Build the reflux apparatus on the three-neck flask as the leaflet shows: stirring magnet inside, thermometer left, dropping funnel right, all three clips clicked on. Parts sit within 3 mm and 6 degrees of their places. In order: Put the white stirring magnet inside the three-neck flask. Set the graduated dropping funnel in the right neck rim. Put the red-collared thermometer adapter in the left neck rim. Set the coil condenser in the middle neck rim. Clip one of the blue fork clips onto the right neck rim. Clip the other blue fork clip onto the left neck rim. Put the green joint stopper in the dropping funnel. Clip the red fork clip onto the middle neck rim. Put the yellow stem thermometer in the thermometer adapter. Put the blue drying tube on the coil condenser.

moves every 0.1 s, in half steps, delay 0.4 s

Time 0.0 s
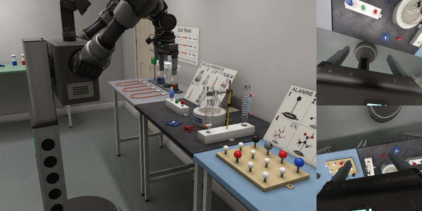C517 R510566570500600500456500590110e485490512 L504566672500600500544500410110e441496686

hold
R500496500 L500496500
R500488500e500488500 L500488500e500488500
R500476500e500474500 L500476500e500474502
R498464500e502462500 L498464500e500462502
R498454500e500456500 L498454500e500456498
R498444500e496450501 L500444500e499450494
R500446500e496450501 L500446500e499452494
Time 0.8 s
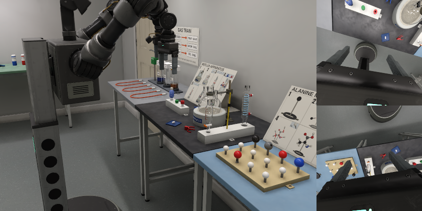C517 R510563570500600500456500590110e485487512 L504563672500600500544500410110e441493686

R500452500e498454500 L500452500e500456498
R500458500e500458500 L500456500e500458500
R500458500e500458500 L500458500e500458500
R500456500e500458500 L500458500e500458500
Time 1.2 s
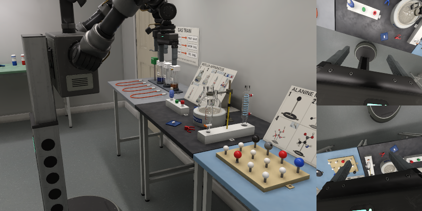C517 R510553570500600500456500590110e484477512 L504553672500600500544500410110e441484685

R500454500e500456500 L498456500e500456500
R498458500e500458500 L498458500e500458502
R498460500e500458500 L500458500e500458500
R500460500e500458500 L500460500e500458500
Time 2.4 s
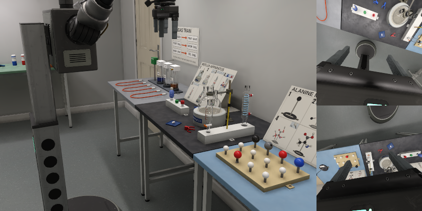C517 R510525570500600500456500590110e484450512 L504525671500600500544500410110e441456685

hold
hold
hold
R498498500
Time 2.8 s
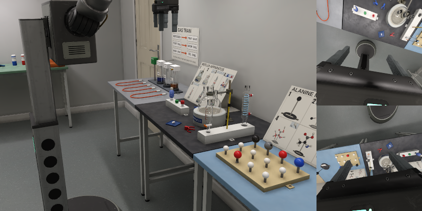C517 R510521570500600500456500590110e485444512 L503521671500600500544500410110e441451686

B501500499
B508500496
B520500491
B533500484
B545499478
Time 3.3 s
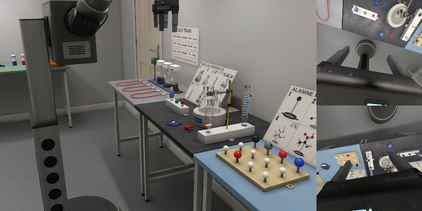C517 R510521570500600500456500590110e485444512 L504521671500600500544500410110e442451686

L516506504 B554499473
B561498471
B564498469
B564498469
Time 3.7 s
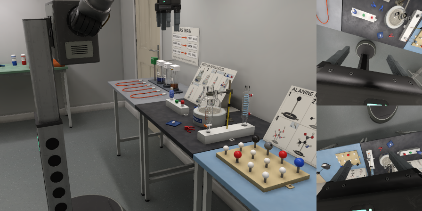C517 R514520570501600500458500591110e490444513 L510520671501600500542500409110e450451688

B560498472
B556499474
B547499479
R496498499 B536499483
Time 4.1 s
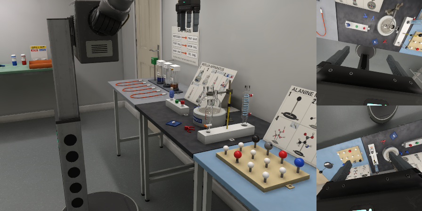C517 R539521569500600500467500594110e508444514 L544521670500600500533500406110e488451692

L492496500 B523500488
hold
hold
hold
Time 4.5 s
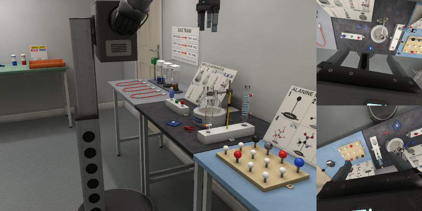C517 R557521567500600500474500596110e521444514 L570521668500600500526500404110e512451693

hold
hold
hold
R506502500
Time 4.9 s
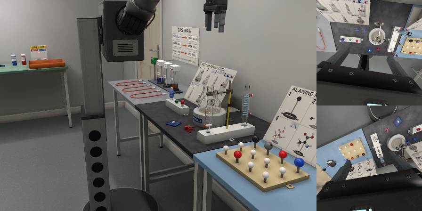C517 R559521566500600500475500597110e522444514 L573521667500600500525500403110e515451693

hold
hold
hold
hold
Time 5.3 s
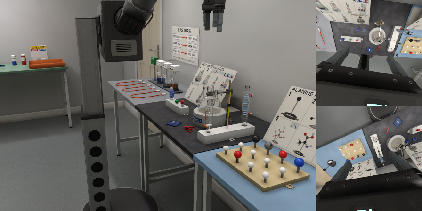C517 R559521566500600500475500597110e522444514 L573521667500600500525500403110e515451694

hold
R503502495
R502500485
R502498475501498498500
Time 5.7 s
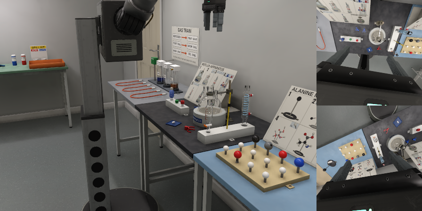C517 R558521566500600500475500597110e522444514 L572521667500600500525500403110e515451693

R502498467503498495500e477504473
R501500456503498495500e469504467
R501502448505496495500e463510460
R502506442505496495500e462516454
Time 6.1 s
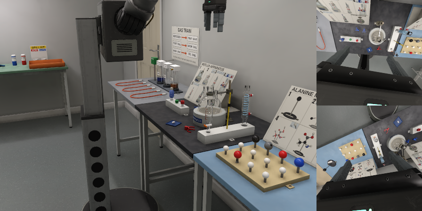C517 R559521564500600500475500597110e521445512 L573521667500600500525500403110e515451693

R499510436505494495500e458522449
R496516433507492494500e455528445
R491522432509490494500e452536442
R489530433509488494500e452546440
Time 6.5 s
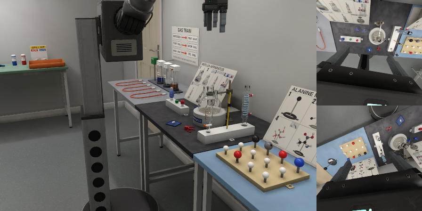C517 R560521554504600504472498596110e514447504 L573521667500600500525500403110e515451693

R486540435509484494500e454556439
R484552444511480495500e456564441
R483560455513476495500e461572444
R482568468515472494500e468582448
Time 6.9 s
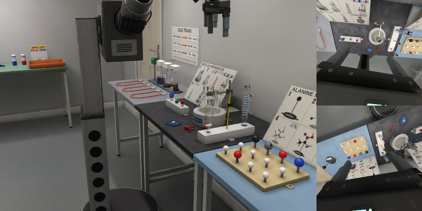C517 R559525541508599510466493594110e504455492 L573521667500600500525500403110e515451693

R480576484515468494500e478592452
R482582502515462494500e492596461
R484586520516458492500e503602470
R487588540518452489500e514604480
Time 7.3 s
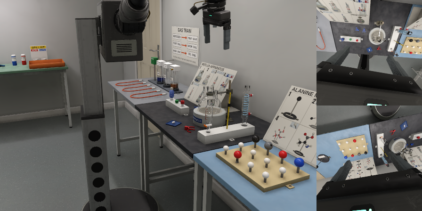C517 R555536529509597520452487587110e496471480 L573521667500600500525500403110e515451693

R490584558516446488500e528602487
R491578570515442486500e544598501
R490572585515436484500
R491564595512432481500e567584520
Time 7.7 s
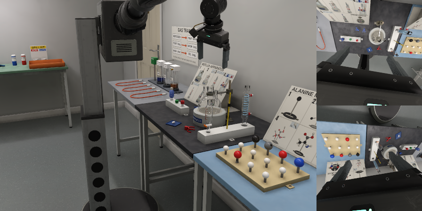C517 R552554531507593535429480567110e496492473 L573521667500600500525500403110e515451693

R487558598509430479500e574570531
R490546599509428477500e578556540
R487540598506426476500e584544549
R485532590504424474500e586526555
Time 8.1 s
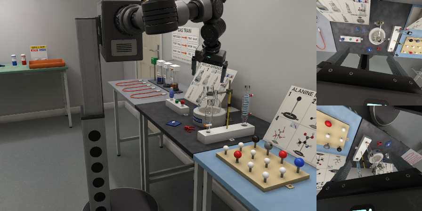C517 R550570547499589546405484528110e507512475 L573521666500600500525500403110e515451694

R485524580501424473500e587506561
R486520569500426473500e584494564
R488516559497428472500e578482565
R489514546493430473500e572474566
